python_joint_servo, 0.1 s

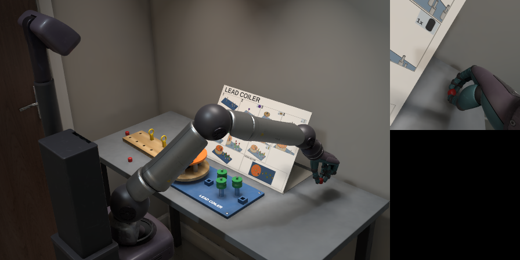R joints 42 45 27 72 -15 30 -9, 678 -243 863, 1 0 -100, 99 -15 1, 10, tips 16 34 125, 24 59 126, 7 59 126, -10 41 57, -21 41 52. Torso joints 543. Base. Camera -529 -981 1733, 59 68 -44, 74 -67 -5
arm.servo_j([0.727, 0.790, 0.479, 1.259, -0.264, 0.525, -0.155])
arm.gripper.move(0.010)
arm.move_thumb(0.016, 0.034, 0.125)
arm.move_index(0.024, 0.059, 0.126)
arm.move_middle(0.007, 0.059, 0.126)
arm.move_ring(-0.010, 0.041, 0.057)
arm.move_little(-0.021, 0.041, 0.052)
torso.move(0.543)
base.move(0.000, 0.000, 0.000)

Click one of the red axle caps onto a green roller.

arm.servo_j([0.695, 0.579, 0.400, 1.537, -0.252, 0.430, 0.011])
arm.gripper.move(0.000)
arm.move_thumb(0.017, 0.050, 0.120)
arm.move_index(0.022, 0.052, 0.124)
arm.move_middle(0.006, 0.051, 0.122)
arm.move_ring(-0.010, 0.042, 0.056)
arm.move_little(-0.021, 0.041, 0.051)
